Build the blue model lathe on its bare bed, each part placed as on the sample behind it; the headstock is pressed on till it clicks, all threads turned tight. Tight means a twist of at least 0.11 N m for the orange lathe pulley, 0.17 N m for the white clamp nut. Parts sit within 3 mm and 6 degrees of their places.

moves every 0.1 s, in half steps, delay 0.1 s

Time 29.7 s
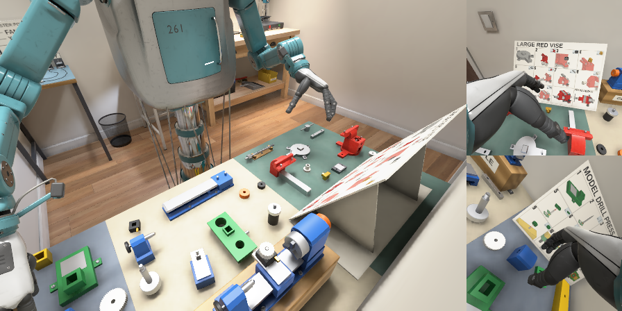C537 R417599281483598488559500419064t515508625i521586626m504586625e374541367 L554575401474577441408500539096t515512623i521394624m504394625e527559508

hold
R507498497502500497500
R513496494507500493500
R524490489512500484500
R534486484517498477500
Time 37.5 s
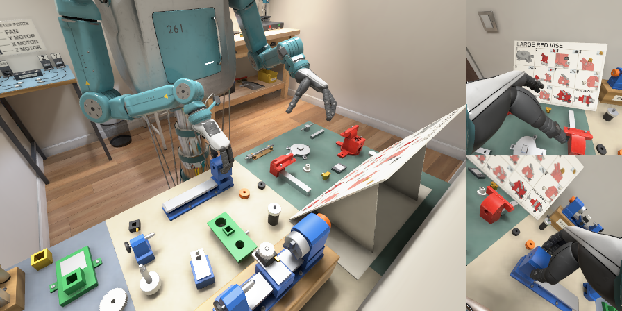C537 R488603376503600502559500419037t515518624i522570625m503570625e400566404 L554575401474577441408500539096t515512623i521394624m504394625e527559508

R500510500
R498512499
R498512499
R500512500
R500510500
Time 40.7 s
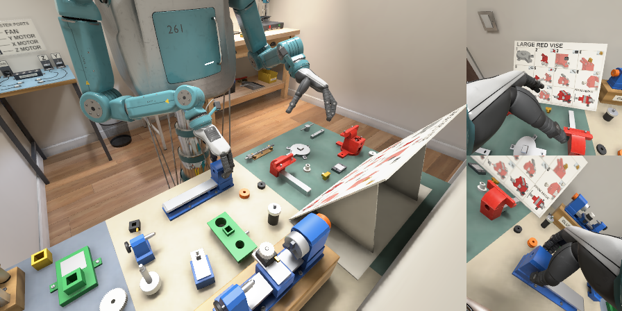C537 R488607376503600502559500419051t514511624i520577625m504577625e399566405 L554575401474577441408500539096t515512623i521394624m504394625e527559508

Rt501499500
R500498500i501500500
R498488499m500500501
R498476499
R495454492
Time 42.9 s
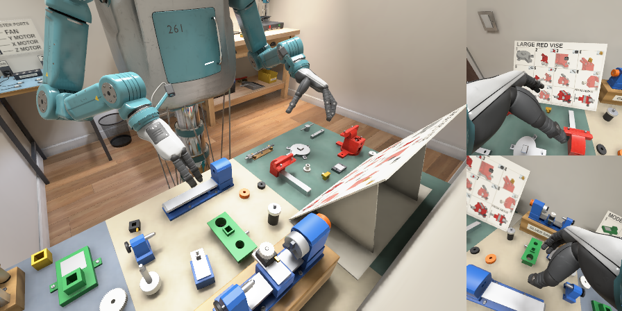C537 R471584347528595514552497414062t515508624i521585625m504585625e380558390 L554575401474577441408500539096t515512623i521394624m504394625e527559508

R500502500
hold
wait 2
R500504500 L500504500e492508497
R500518500e502520504 L500518500e478528491
R500536500e505538508 L500536500e469548485
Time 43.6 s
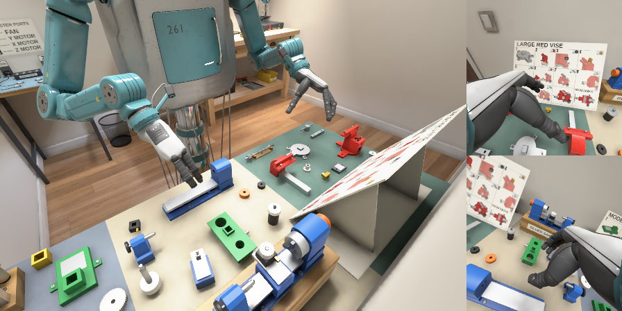C537 R471586348528595514552497414062t515508624i521585625m504585625e380560391 L554577401474576441408500539096t515512623i521394624m504394625e525561507

R500550500e505550510 L500550500e465558485
R500556500e505552510 L500556500e465558485
R500550500e505550508 L500550500e471556486
R500546500e506550506 L500546500e475554487
R500538500e507550504 L500538500e479552484
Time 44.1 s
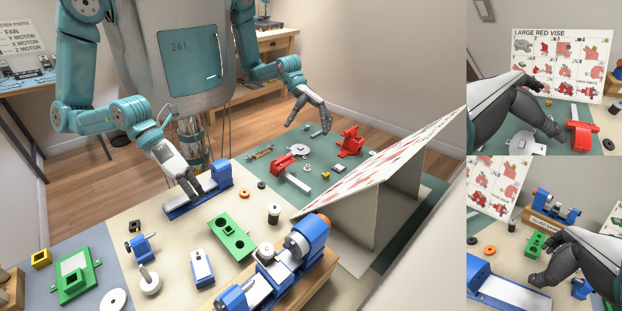C537 R471599348528595514552497414062t515508624i521585625m504585625e382573393 L554590401474577441408499539096t515512623i521394624m504394625e517576503

R500524500e508540503 L500524500e480544483
R500506500e506520501 L500506500e485524486
hold
hold
hold
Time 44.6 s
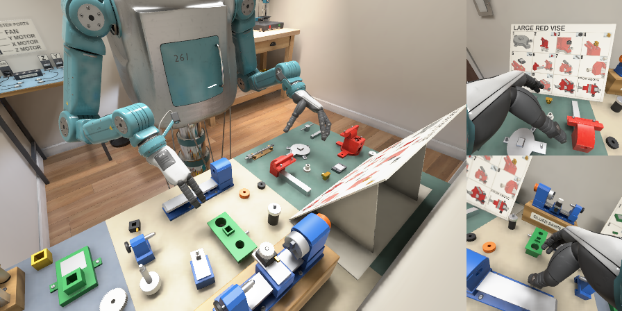C537 R471601348529595514552497414062t515508624i521585625m504585625e383578394 L554592401475576441408500539096t515512623i521394624m504394625e514582501

hold
hold
Rt500499501i499502501m500496499
Rt500493501i498509501m500482491
Rt500485500i496516500m501463471
Rt500482499i495517498m502467459
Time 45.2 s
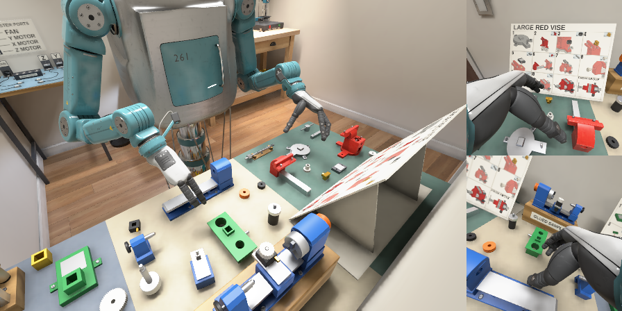C537 R471602348528595514552497414063t515501625i519595626m505563614e383578394 L554593401474577441408500539096t515512623i521394624m504394625e514582501

Rt500487498m502480462
Rm501494478
hold
Rm500499497
Rt500499500
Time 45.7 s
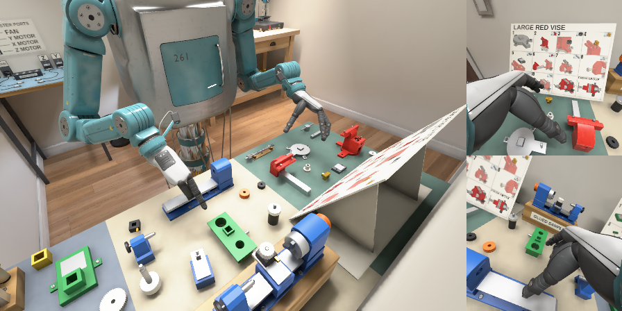C537 R471602348528595514552497414071t515488623i516604624m506543575e383578394 L554593401474577441408500539096t515512623i521394624m504394625e514582501

R504498498t500510501i500495501m500500499
R511492493t500516501i500490501
R526480485501500498500t500515501i500487501
R542464474t500512500
R550456458503502495500t500506500i500491499
R546456434505504492500t500506500i500498500
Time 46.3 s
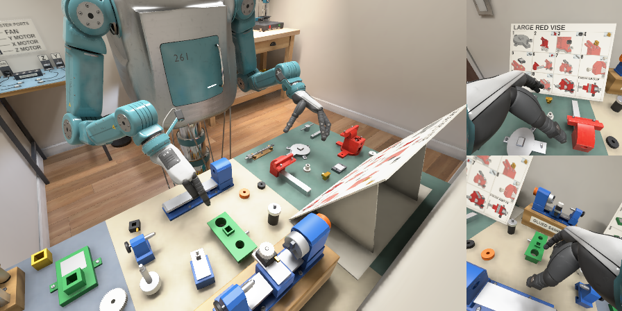C537 R478596344529594515552497414045t515506624i516590626m506543575e392578387 L554593401474577441408500539096t515512623i521394624m504394625e514582501

R526466417508504484500t501523498i501480499m500500498
R490484406510506480500t500503500i500497500m500500499
R456498404512508477500t501514498i501485498m500500499
R435502412513508475500t499491501i499506500m500500501
R422508421512508477500
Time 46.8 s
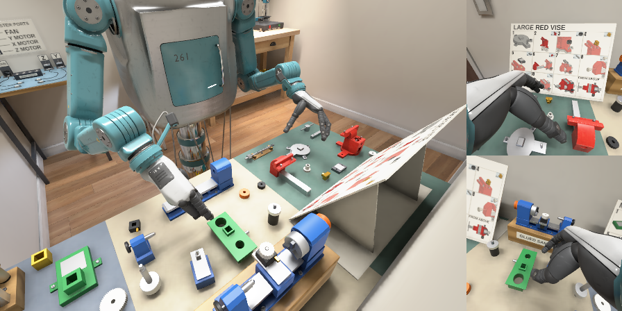C537 R476591320547586522546498411023t516521624i516575625m506544573e391574377 L554593401474577441408500539096t515512623i521394624m504394625e514582501

R417520429511508479500
R416530435511506479500t500496500
R414540441510506480500
R415546447509506482500
R415552451508506484500
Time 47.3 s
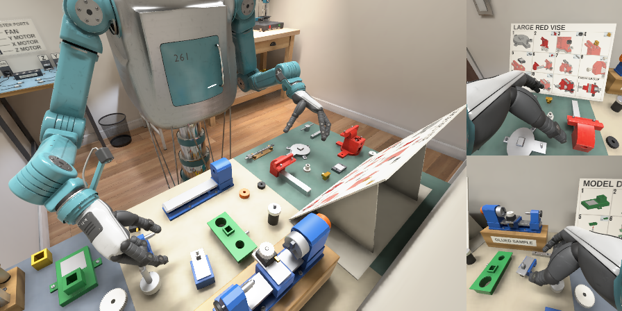C537 R454598303563573527541499409036t515512625i515582626m506544574e382571376 L554593401474577441408500539096t515512623i521394624m504394625e514582501

R422554456510506485500
R434554463509504486500
R458548476505504492500
R488536493502502497500
R508520503
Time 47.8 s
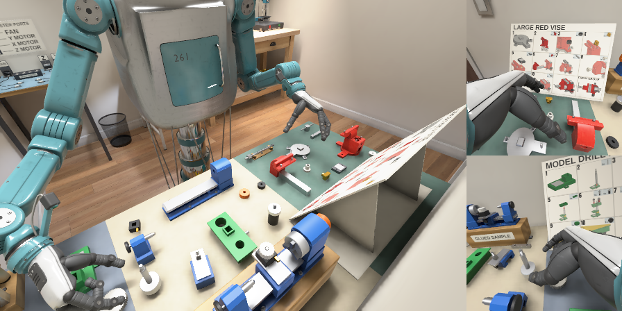C537 R441610295571564529537500407036t515512625i515582626m506544574e384569373 L554593401474577441408500539096t515512623i521394624m504394625e514582501

R510508504500500500500
hold
R500502500
hold
hold
R505504503
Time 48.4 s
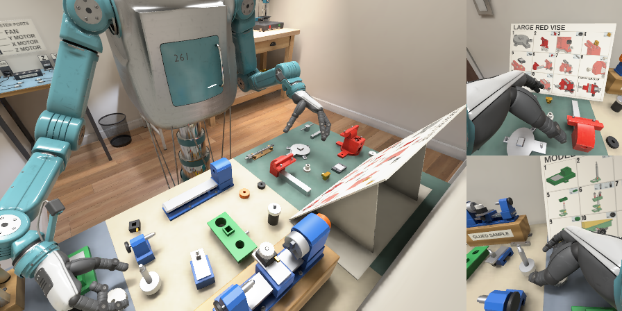C537 R442611296571564529537500407036t515512625i515582626m506544574e385570373 L554593401474577441408500539096t515512623i521394624m504394625e514582501

R513512506
R522522509
R529526511
R531528515
R528526513t500503500i500498500
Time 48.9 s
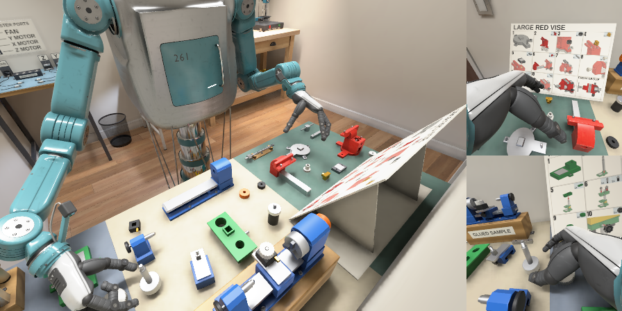C537 R447616298571564529537500407036t515512625i515582626m506544574e389572374 L554593401474577441408500539096t515512623i521394624m504394625e514582501

R524522510t500506500i500495500
R517516506
R512508503t500504500i500495500
Rt500504500i500495500
R500500500t500504500i500495500
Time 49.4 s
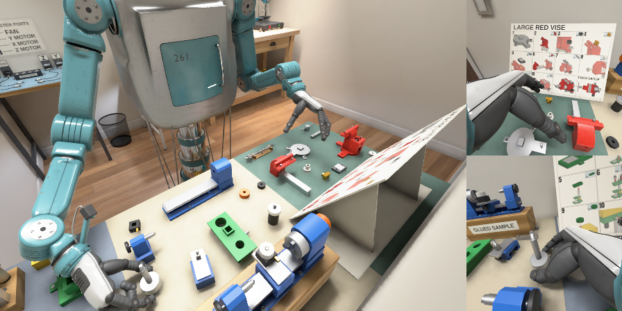C537 R452620300571564529537500407028t515517625i515577626m506543574e392573375 L554593401474577441408500539096t515512623i521394624m504394625e514582501

Rt500504500i500494500
Rt500505500i500494500
Rt500501500i500497500
Rt500511498i501489498m500500499
Rt502523493i503477493m500500497
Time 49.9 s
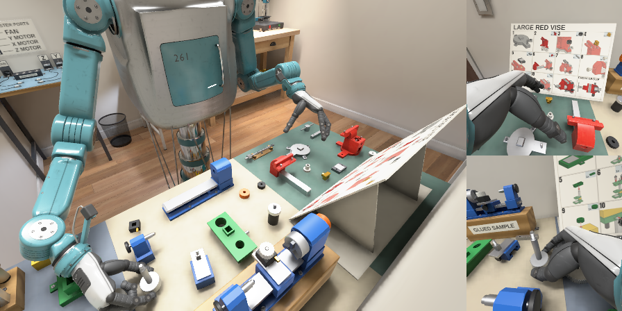C537 R452620300571564529537500407022t515521625i515571626m506543574e392573375 L554593401474577441408500539096t515512623i521394624m504394625e514582501

Rt503533489i505468488
R500496500m500500497
R500484500t504532489i500467487m500500497
R504464500497500505500t509531489i490469487m500500497
R516442501493500512500t514531489i493468486m500500497
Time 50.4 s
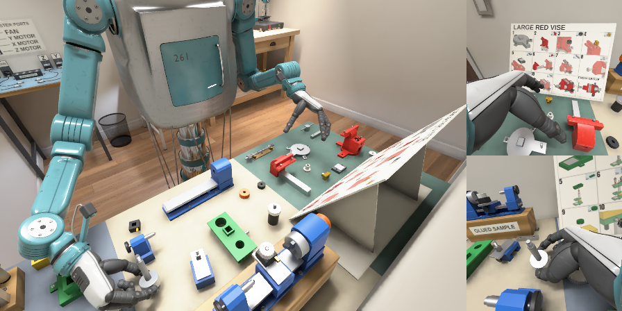C537 R452617300570565528537500407019t510523624i515570625m506544569e390573376 L554593401474577441408500539096t515512623i521394624m504394625e514582501

R528428504487500518500i505469488m500500497e479500511
R537428505482500522500
R543438510479500527500t502533488m500500497
R544448513477500528500
R538458519476500530500
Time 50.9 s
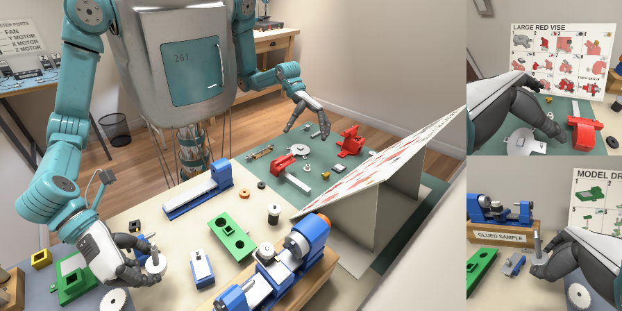C537 R461601301554582516538493408019t520523624i514570625m506544565e387573377 L554593401474577441408500539096t515512623i521394624m504394625e514582501

R535468524476500530500t500533489m500501498
R530480531479500529500
R525490535479498529500
R522496540476498530500
R520498543476500530500t500533489
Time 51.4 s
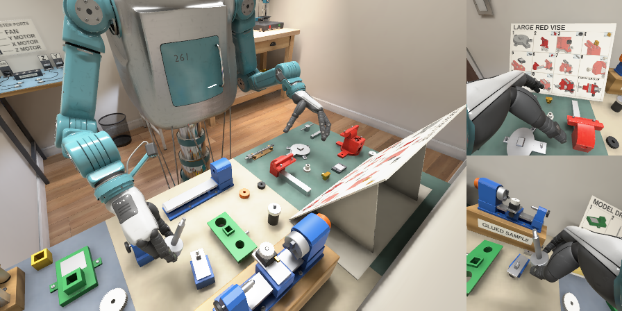C537 R467597309530595498542485410020t519522624i515570625m506545563e390575379 L554593401474577441408500539096t515512623i521394624m504394625e514582501

R517498548477500528500
R513498551478500531500
R511500554478500531500
R509500557476498530500t500533489i505468488
R507502564476498530500
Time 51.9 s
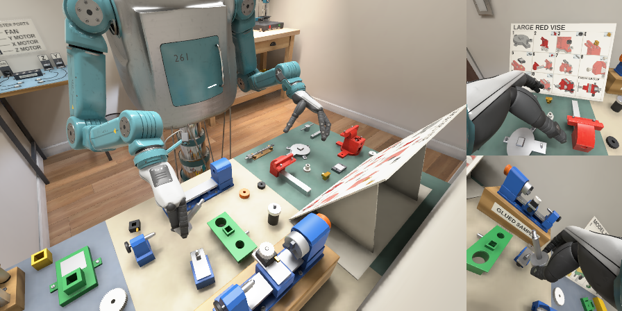C537 R470597322504597477547478414020t516522624i519570626m506545563e395578385 L554593401474577441408500539096t515512623i521394624m504394625e514582501

R502504568478500531500
R500508571479500529500t508532489i492469487
R495516575479500529500t514531489i490470486
R489522581476500530500t516530489i491469486
R484528589476500530500t516532489i497468486
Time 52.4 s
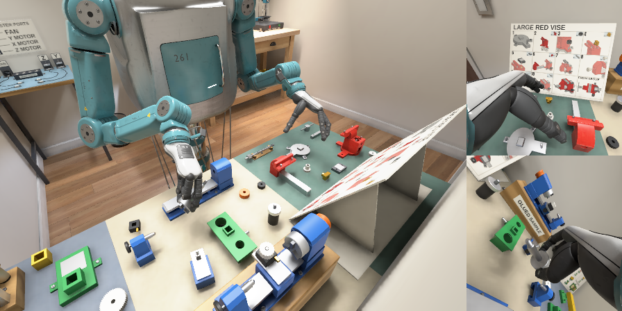C537 R468600340478588458553475419020t513522624i517569626m506545563e397582396 L554593401474577441408500539096t515512623i521394624m504394625e514582501

R483532591479500529500i503469488e494506548
R486534586480500528500t504534488
R494526570484500521500i498468487
R503514547491500511500
R508504524497500505500
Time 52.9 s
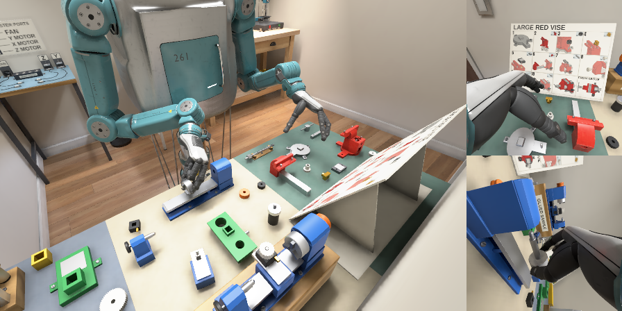C537 R465606359462575445559474423020t520522625i514569625m506545563e396583407 L554593401474577441408500539096t515512623i521394624m504394625e514582501

R506500509t503534488i506471489
R503500502
Rt500534488i504470488
Ri496468486
hold
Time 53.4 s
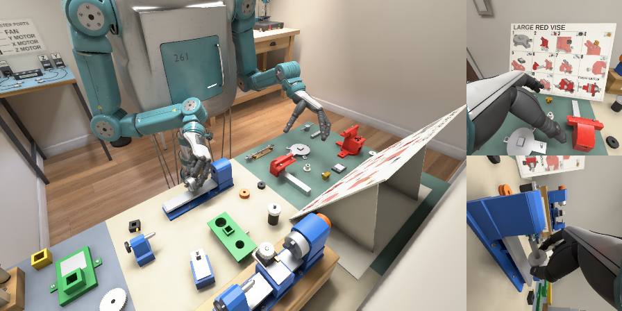C537 R466606360461574445559474423020t517522624i523569626m506545563e398584407 L554593401474577441408500539096t515512623i521394624m504394625e514582501

Rt507534488
hold
R499498497
hold
hold
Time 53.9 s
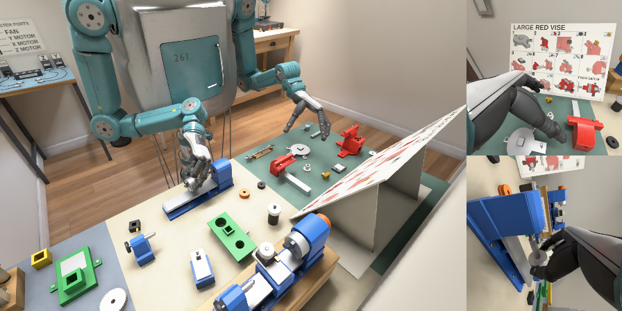C537 R466606360461574445559474423020t519522625i524569626m506545563e397584407 L554593401474577441408500539096t515512623i521394624m504394625e514582501

hold
R499500502499504502500t506534488i497467486
R499498502499508502500
R497496501498512503500t506534488i499468487
R494496501497514505500t502534488i504471489
R496496502497512505500t498533488
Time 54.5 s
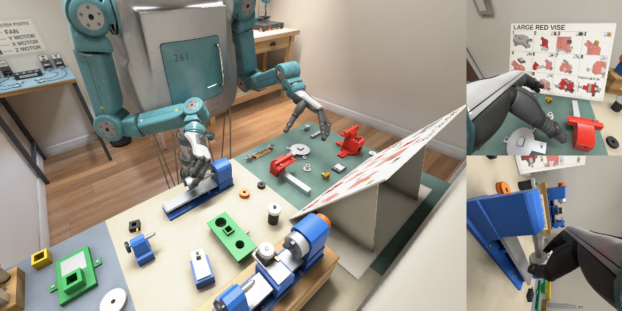C537 R465606360455572447553474419019t526523624i515569625m506545563e401584409 L554593401474577441408500539096t515512623i521394624m504394625e514582501

R496496502498508503500
Rt496532489
R500500500500502500500
Rt495532489i506470489
hold
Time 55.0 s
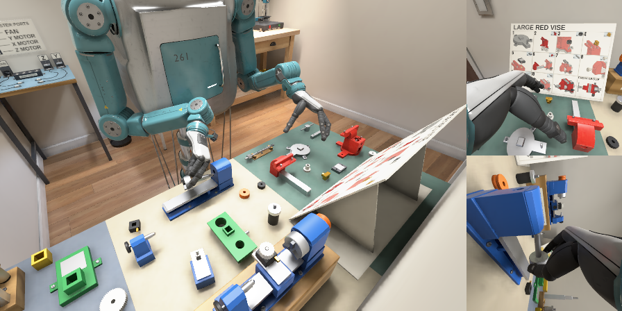C537 R465605361452571449551474418019t525523624i514569625m506545563e403584410 L554593401474577441408500539096t515512623i521394624m504394625e514582501

Rt495532489i503468487
R500500500500498500500t502532488i491467485
R499500502499496502500t509531489i493466485
R499500502498490503500t509532489i502468487
R499500502497484505500
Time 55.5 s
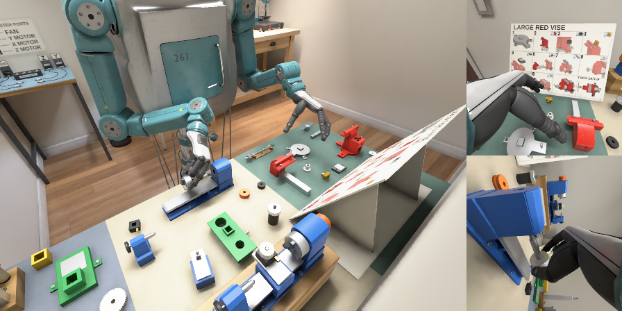C537 R465605361453571447552474419020t518522624i518570626m506545563e401584409 L554593401474577441408500539096t515512623i521394624m504394625e514582501

R499502502496478507500i498467486
R501502503496478507500t507533488i489467485
R499500502496482507500
R500500500498486503500t509533488i498467486
R500500500499492502500t505533488i502469487
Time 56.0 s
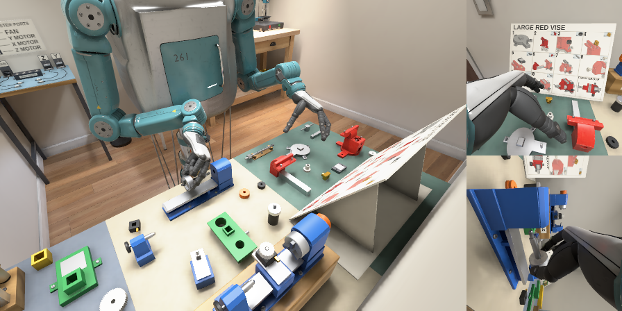C537 R465606361459566437567475430020t521522624i518569626m506545563e395583406 L554593401474577441408500539096t515512623i521394624m504394625e514582501

hold
Rt497533489i505471489
hold
hold
R502498501500498500500t495533489
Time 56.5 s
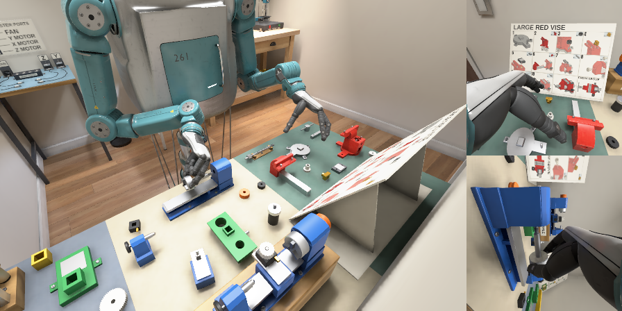C537 R465606361460566436569475431019t525523624i514569625m506545563e394583406 L554593401474577441408500539096t515512623i521394624m504394625e514582501

R503498502500494500500
R505498503500492500500
R507500504501492498500t496533489i505470489
R508500505e501500491
R508500505
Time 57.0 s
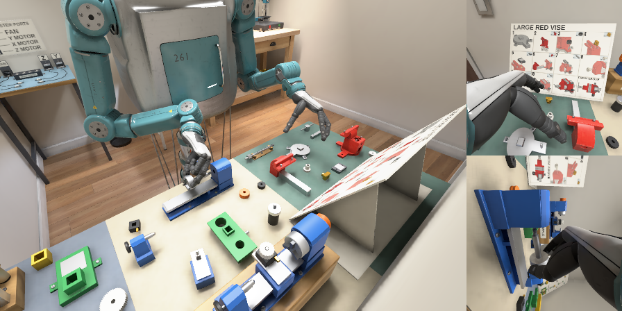C537 R466606361464566434572475435020t521522624i514569625m506545563e393583405 L554593401474577441408500539096t515512623i521394624m504394625e514582501

R510498506i506469488
R509498508
R509498508
R512500510
R500500500500500500500
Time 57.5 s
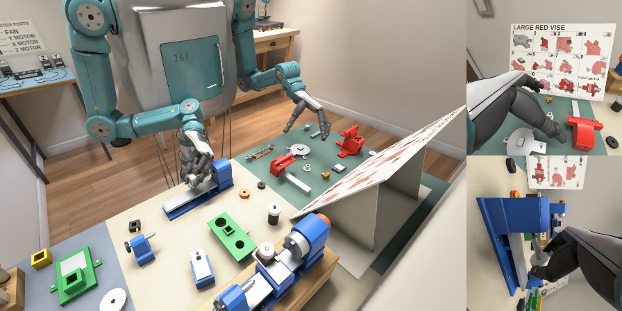C537 R468605362463566434571475435020t517522625i514570625m506545563e396583405 L554593400474577441408500539096t515512623i521394624m504394625e514582501

hold
hold
Rt501533489
hold
hold
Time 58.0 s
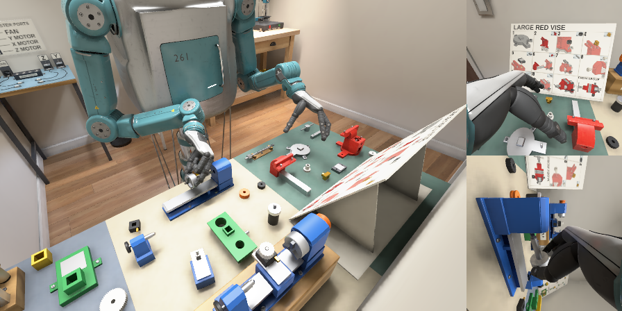C537 R468605362463566434572475435020t516522624i515570625m506545563e395583405 L554593401474577441408500539096t515512623i521394624m504394625e514582501

R496500500500498500500
R493500496
R490500494
R493498493
R495498497
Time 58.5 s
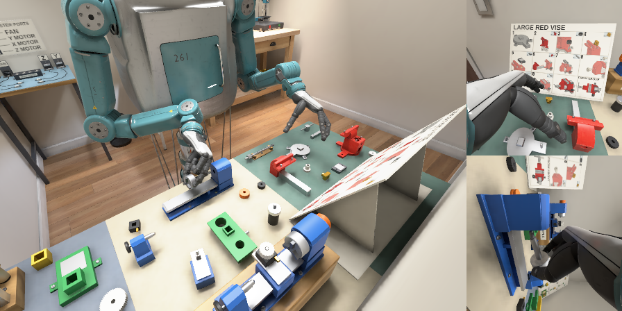C537 R466605361464566434572475435020t515522624i515570625m506545563e393583404 L554593401474577441408500539096t515512623i521394624m504394625e514582501

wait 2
R500500500
hold
R500500500501502498500
R501500498504506498500
R503500499506512494500
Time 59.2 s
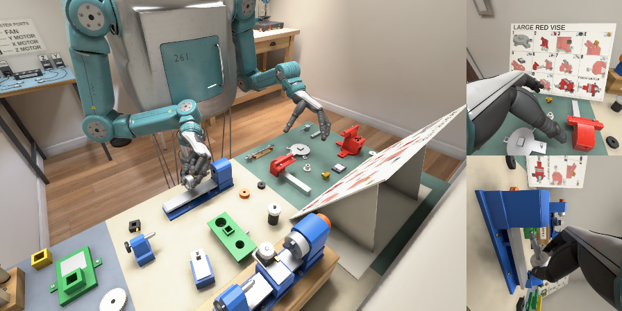C537 R466605361464567435571475435020t515522624i515570625m506545563e393583405 L554593401474577441408500539096t515512623i521394624m504394625e514582501

R504500500508518491500
R504502500510520488500
R502502501510518488500
R503502502507514493500
R507500504
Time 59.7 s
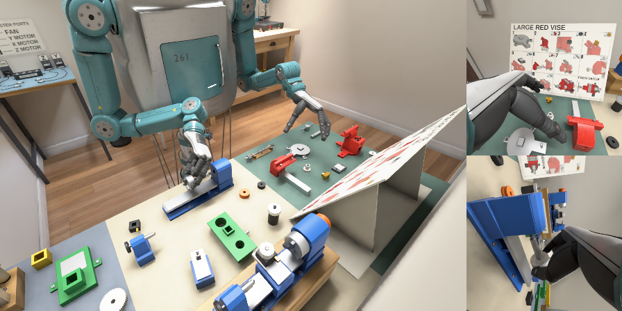C537 R466606362460575447557475422020t515522624i515570625m506545563e399584408 L554593401474577441408500539096t515512623i521394624m504394625e514582501

R508498505501502498500
R508498505
R508498505
R510500506
R509500508
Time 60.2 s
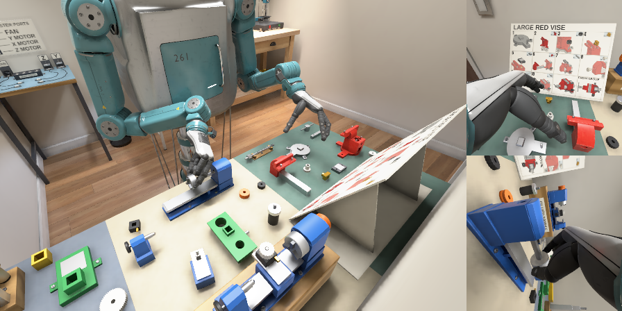C537 R468606363461575448556475421020t515522624i515570625m506545563e401584409 L554593401474577441408500539096t515512623i521394624m504394625e514582501

R509500508
R509500508
R510500506
R510500506
R510498506
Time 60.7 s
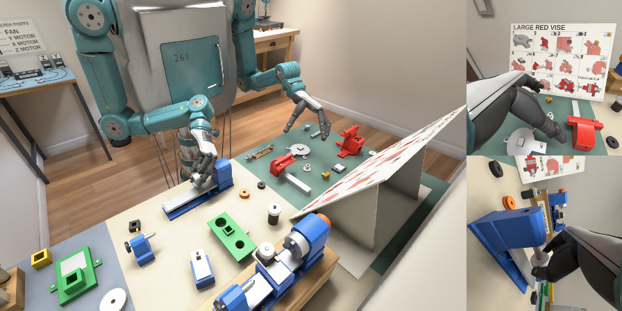C537 R471606365461575448557475421020t515522624i515570625m506545563e404584411 L554593401474577441408500539096t515512623i521394624m504394625e514582501

R509498508
R509500508
R508500505
R508500505
R507500507t501533488i505468487
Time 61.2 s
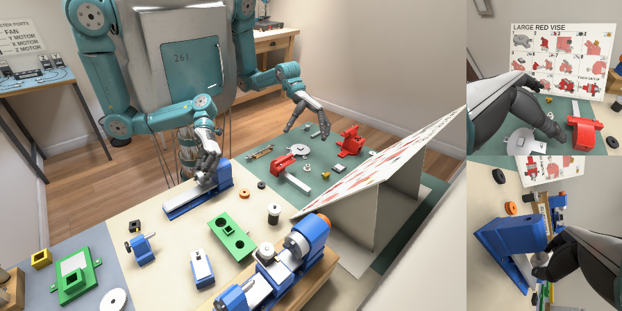C537 R473606366460575448557475421020t515522624i515570625m506545563e406584412 L554593401474577441408500539096t515512623i521394624m504394625e514582501

R507500507
hold
Rt502531490
R502500504
Rt504531490
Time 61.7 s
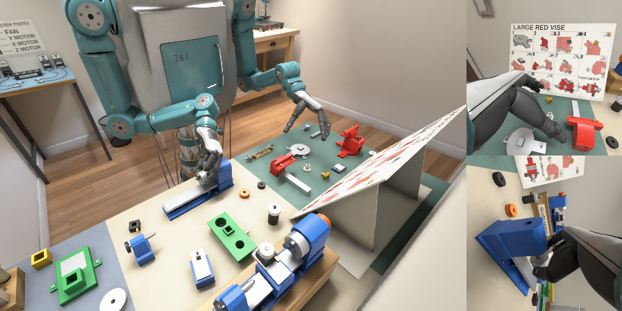C537 R474606367460575448556475421019t514524624i522570626m506545563e407584412 L554593401474577441408500539096t515512623i521394624m504394625e514582501

hold
R500500500500500500500
Rt505531489
hold
hold
R500500500500500500500t506531489i498467486
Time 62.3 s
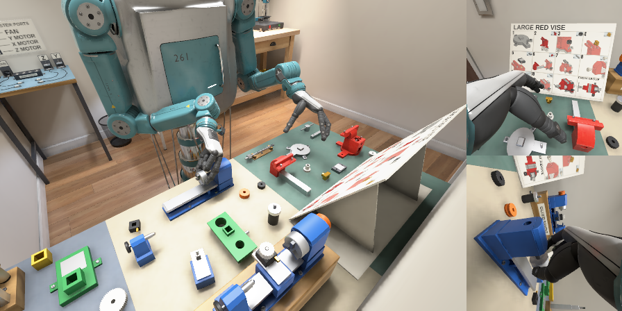C537 R474606367460575448555475420019t515523624i522570626m506545563e407585412 L554593401474577441408500539096t515512623i521394624m504394625e514582501

hold
hold
Rt507533489i504469488
hold
Rt504526493i504477493
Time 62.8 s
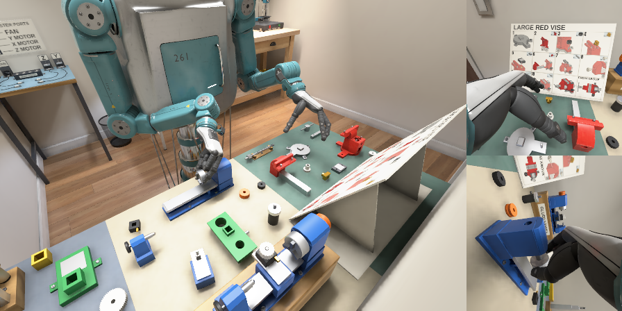C537 R474606367460575448555475420021t516521625i515568625m506545563e407585412 L554593401474577441408500539096t515512623i521394624m504394625e514582501

Rt501509498i501492498
Rt499500500i500501500
Rt500499500i500502500
Rt500499500i500502500
Rt500499500i500502500
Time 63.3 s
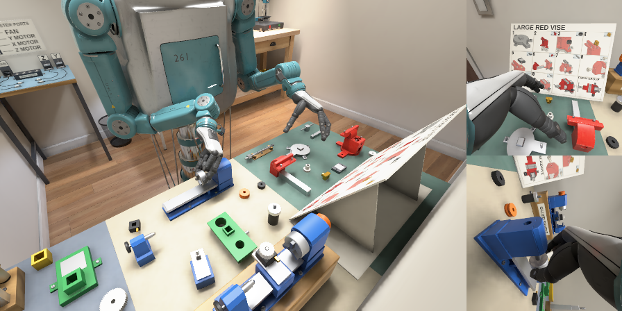C537 R474606367459575448555475420025t516518625i515571625m506545563e407584412 L554593401474577441408500539096t515512623i521394624m504394625e514582501

Rt500495499i500505500m500500502
Rt499494499i500508500m500499506
Rt499496500
Rt499499500m500500506
Rm500500506
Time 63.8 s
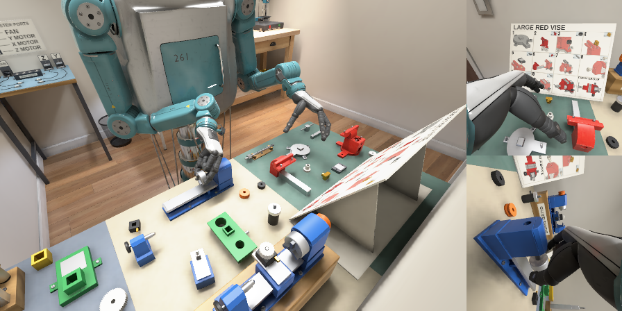C537 R474606367459575448555475420034t515513624i515579625m506544570e408584412 L554593401474577441408500539096t515512623i521394624m504394625e514582501

Rt500501500
Rm500500503
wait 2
R500500500500498500500e497500489
R500500500500496500500e495500471
Re498498458
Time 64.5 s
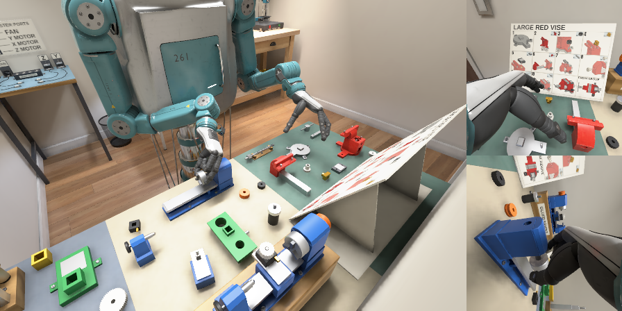C537 R474606367460575448556475421033t515514624i515579625m506544574e407585410 L554593401474577441408500539096t515512623i521394624m504394625e514582501

R502496504e506498468 L500494500
R509486513e514498490 L500486500
R517470518503500495500e521500504 L500478500
R523450517509502486500e528500504 L500476500
R520444506513504480500e525498494 L500480500
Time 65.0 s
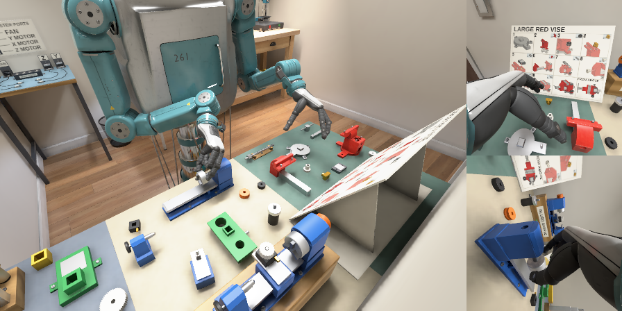C537 R477602369462577449556475421033t515514624i515579625m506544574e411584406 L554590401474577441408500539096t515512623i521394624m504394625e515582500

R515448491517506473500e515498491
R511460483520508468500e506500494
R508470479520508465500
R507478478520506465500
R507488478519506467500e486500489
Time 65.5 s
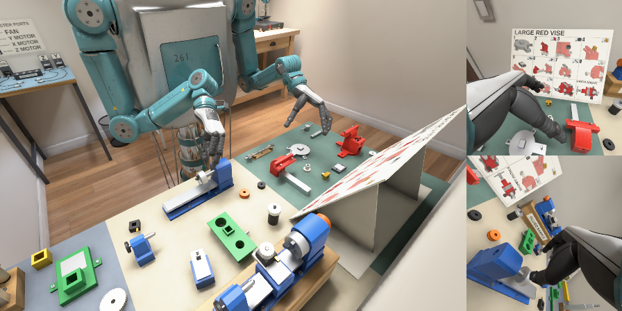C537 R481591367483592464544475414033t515514624i515579625m506544574e412584405 L554588401474577441408499539096t515512623i521394624m504394625e516582500

R507494478519506467500e482498487
R508498476519508467500e482500496
R507498478520508465500e479500503
R507500478520506465500e474498486
R507500478519506467500e465496466
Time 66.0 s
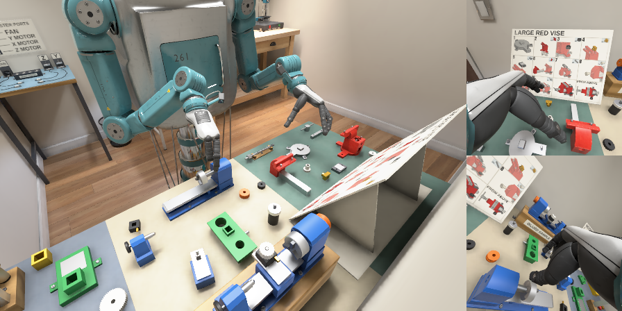C537 R484590362511598481531479407033t515514624i515579625m506544574e407584403 L554588401474576441408500539096t515512623i521394624m504394625e516582500

R507502478519508467500e466496472
R507500478520508465500
R507500478520506465500
R507500478519506467500
R507500478519506467500
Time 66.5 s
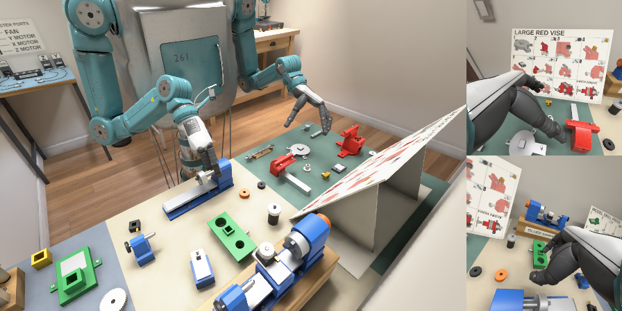C537 R487590357539592497520488403033t515514624i515579625m506544574e400583400 L554588401474577441408500539096t515512623i521394624m504394625e516582500

R507500481519508467500
R506498483517506468500
R505498484513506475500
R503498488508504484500
R503500495505502492500
